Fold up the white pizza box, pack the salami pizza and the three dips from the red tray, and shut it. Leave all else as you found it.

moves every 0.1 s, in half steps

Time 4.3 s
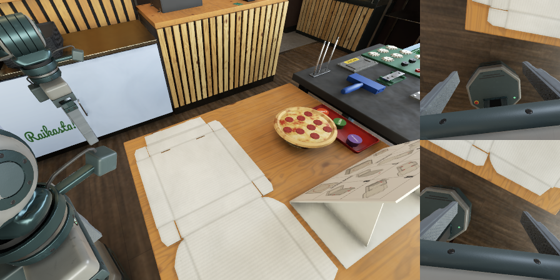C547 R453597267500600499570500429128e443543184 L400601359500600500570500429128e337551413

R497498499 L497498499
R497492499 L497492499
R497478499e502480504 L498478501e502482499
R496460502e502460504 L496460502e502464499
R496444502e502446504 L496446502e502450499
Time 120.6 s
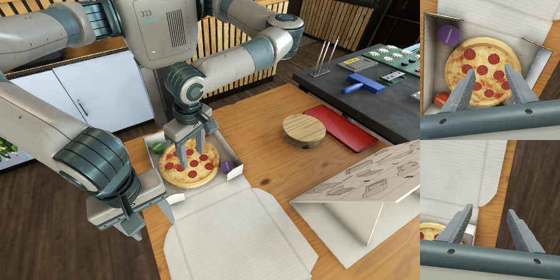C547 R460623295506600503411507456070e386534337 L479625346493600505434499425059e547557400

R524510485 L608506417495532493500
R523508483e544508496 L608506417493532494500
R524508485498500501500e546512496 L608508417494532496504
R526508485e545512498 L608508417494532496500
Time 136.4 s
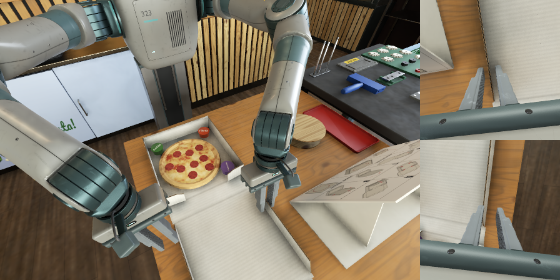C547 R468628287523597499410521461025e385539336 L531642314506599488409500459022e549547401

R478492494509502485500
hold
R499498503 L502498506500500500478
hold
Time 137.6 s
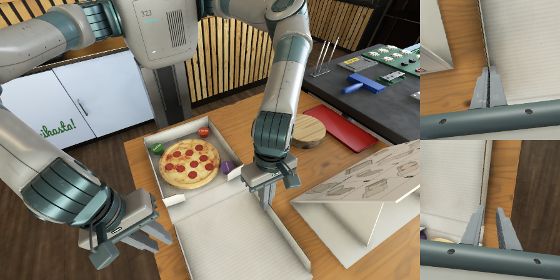C547 R465627286529596502412528463025e380541337 L531642314506599488409500458001e549547401

hold
hold
R488494497506508489493 L499484507486500493500
R477490492514516477487 L498470512473500488500
R471488488523522468500 L497460514462500483500e539422529
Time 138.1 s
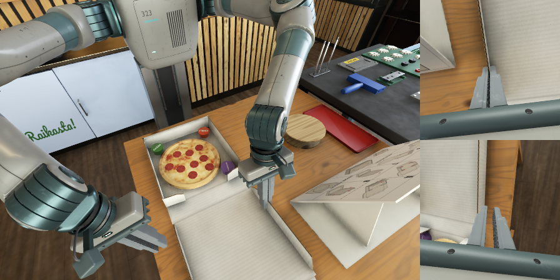C547 R463627285537593505412536469012e376543337 L531639314511597478409501458001e552543402

R476488491526522465500 L496456517462500483500
R487488495528522464500e470548506 L495458519462502483500e524436525
R497490499529520466496 L492458523462502483500e528460525
R505490502531520465500 L491458525462502483500e537488526
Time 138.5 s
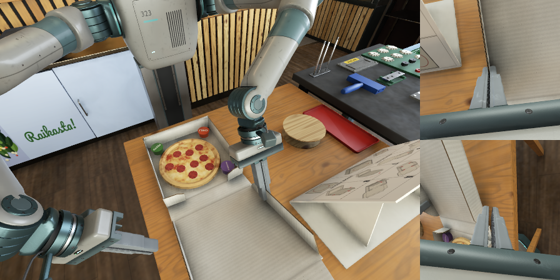C547 R461625284555582514419557487006e369550338 L530632317521588457409501458001e557530407

R511488504531518465500 L489458526462502483500e538508523
R511488506533518464500 L489456524460502482500
R513488505533518466500 L487458525460502482500
R514488507533516466500e502576510 L486460528460502482500
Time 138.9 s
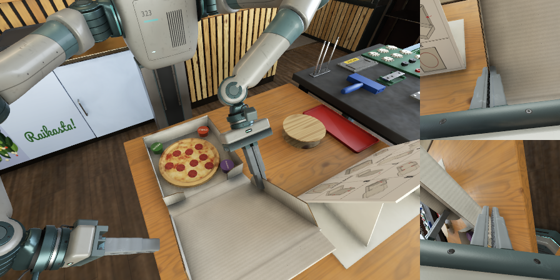C547 R463624285572566522431572508006e367559339 L529625321529573438410500457001e562530411

R518486506533516466494e507588512 L485462530460502482500
R517488508533516464500e507592512 L486464532460502482500
R516488506533516464500e510594518 L486466532462502482500
R516486506533518466500e512592517 L489476524473502488500
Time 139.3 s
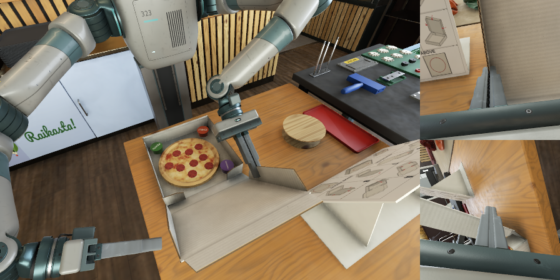C547 R465622285584548525446580526000e366573341 L527621325535556425409500458001e563533411

R520488507532516467500e519588518
R544498516523508477500e539578514
R569508529512498486500e561564506 L500496504
R582508545505488496500
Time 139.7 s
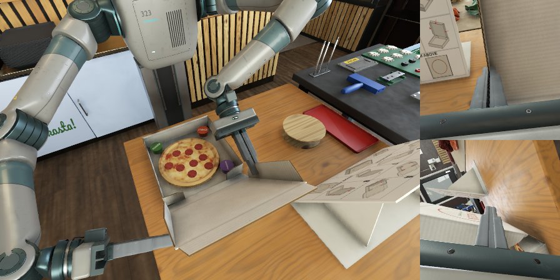C547 R471622287591532526460582540000e370586344 L526619327536551422409500458001e563535410

R575504553502482499500 L502498504499500498522
R549498542500486500500
L499498503
hold
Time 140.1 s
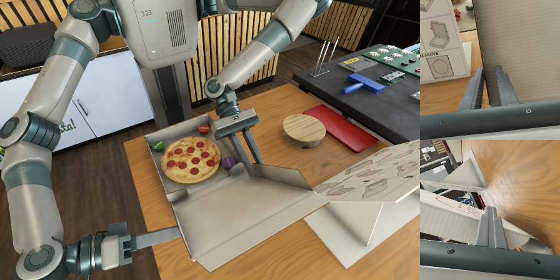C547 R481623293589531533457582538000e377588344 L526619327537550422409501458024e563535410

hold
R505496507
hold
hold
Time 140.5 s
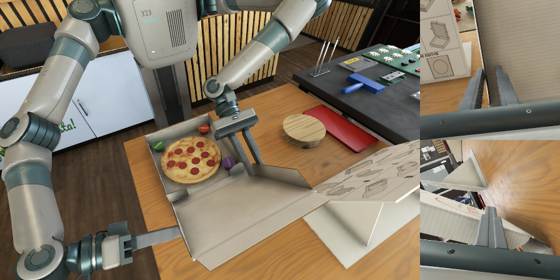C547 R481623293589531533457582538000e377588344 L526619327537550422409501458024e562534410

hold
hold
R500496504 L513508510511498506494
R497496503 L522516517520496511485
L520514517520496511500
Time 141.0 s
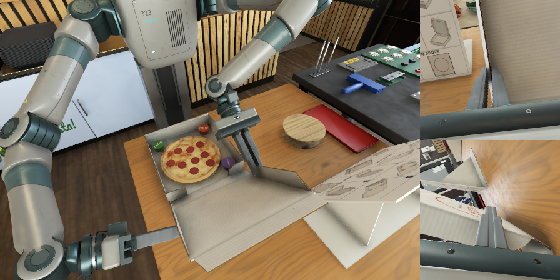C547 R481623293589531534457582538000e377588344 L527620328537555425410501457008e564533411

L514508512
hold
hold
hold
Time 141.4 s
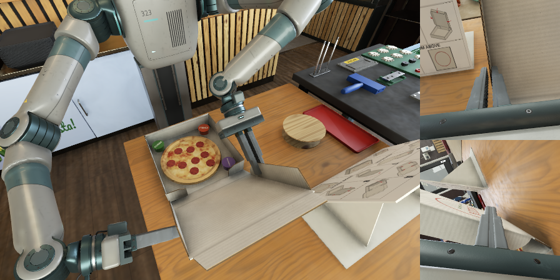C547 R481622293589531534457582537000e377588344 L529622329536560428410501456008e565532412

L502498504500500500492
hold
hold
hold
L502496504
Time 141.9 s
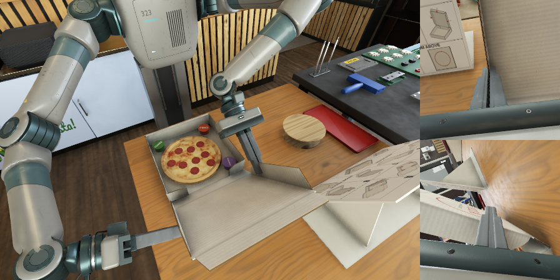C547 R481622293589531534457582537000e377588344 L529622329535560428410500456001e565532412

L498490510492500497500
L494484518483500492500
L491480524476500489500
L489478524475500487500
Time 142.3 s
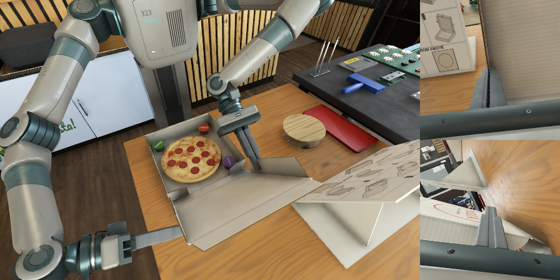C547 R481622293589531534457582537000e377588344 L528620331538554424410500456001e565534412

R502498506500496500500 L489482520481502491500
R505498511500494500500
R519500518
R528502525
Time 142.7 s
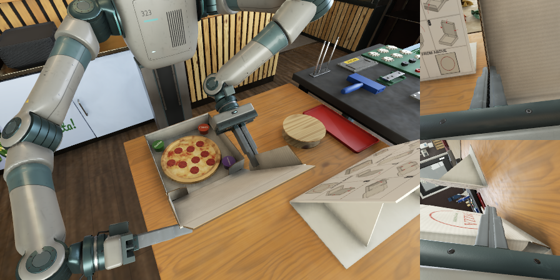C547 R482623295588531536456582536000e379588343 L527618333539546420410500456001e564536411

R523498527
R509492522
R500492515
L499496503500500500522
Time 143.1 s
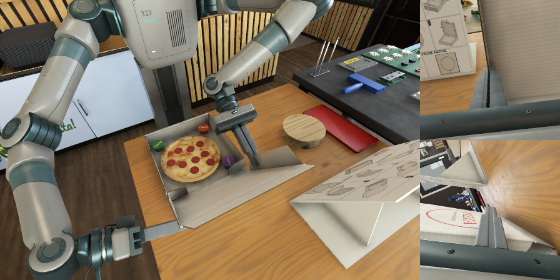C547 R484622298588531536456582536000e377589344 L527618333539546420410500456004e564536411

hold
hold
hold
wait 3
L480484539503500501503
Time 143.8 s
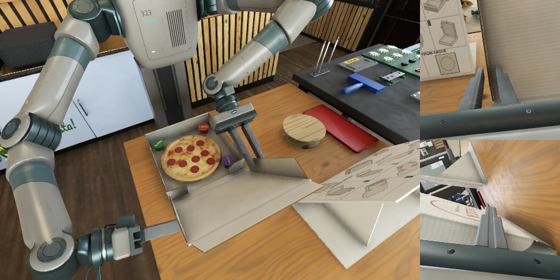C547 R484622298588531536456582536000e377589344 L527618333539546420410500456023e564536411

L455472573505500502515
L423476596514500507500
R500496504501500502500 L405492597522500510512
R500498504511504506500 L392508594530498513500
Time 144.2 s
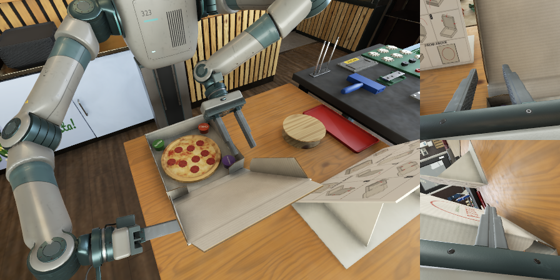C547 R484622298588531536456582537000e377589344 L516615346537552423410500456050e561533409

R501502506524510509500 L386516590532498514512e443496463
R501502506534514514500 L384518591535500516500e437500464
R501504508539514514500 L381518594536500517512e438504466
R501502508539514516500 L381518594536500517500
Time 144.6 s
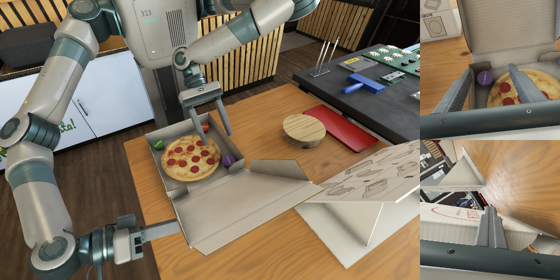C547 R484623298588531536454574550000e376589344 L500617358533567433410500456074e551532403

R501502508539514516500 L382518596536500517513
R502502504539514516500 L381518594534500518500
R503502501538514517500 L382516596534500518513
R503502501538514517500 L384516600536500517500
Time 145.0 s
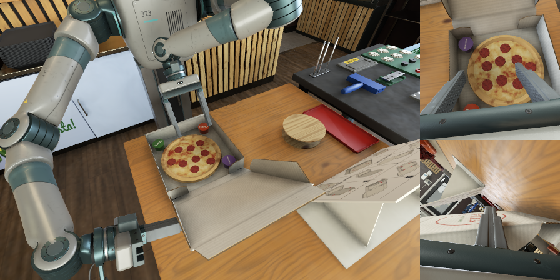C547 R484624298588531536453553571000e376589344 L478621375525583450410500456100e539536398

R503500501539514516500e517506499 L391514605538500518514
R502498499539514516500 L399512615541500519500
R503498501539514516500 L410512621542500521513
R503498501539514516500 L425520624541500519500
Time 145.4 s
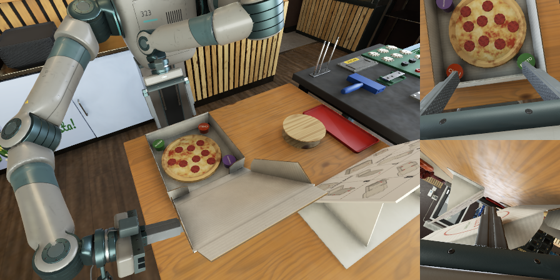C547 R484625298588531536455531584000e377589344 L460623393515594470410500456127e530541394

R503498501539514516500 L437536616538500518500
R501498502539514516500 L459570583
R501498502537512515500 L479596544509500505500
R501498502526510511500 L503582501492500497500
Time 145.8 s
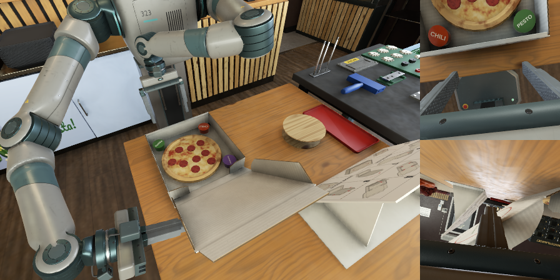C547 R484625298588531536461506592000e378589344 L452633408508599485410501456127e526553392

L518548471482500493500
L525516452476500489500
R498492510499500503500e501508502 L527504447476500489500
R480478539496494511500 L520500461481500491500
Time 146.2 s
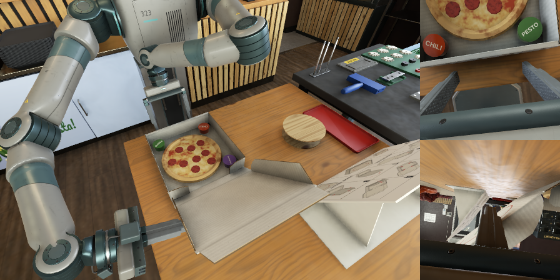C547 R484625298588531536463500593000e377589344 L455640403513596475410501456127e523555392

R461464576491490519500
R444462604488488529500
R436472621488488538500 L502496499
R440488615490492543500
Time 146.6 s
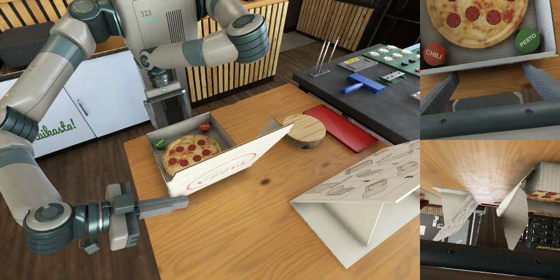C547 R477620312581545538458499591000e361582346 L457640399515594470410501456127e523554392

R448502598494494548510
R462506575497494549508
R474506557502494549522
R482502540506492550500e541448474
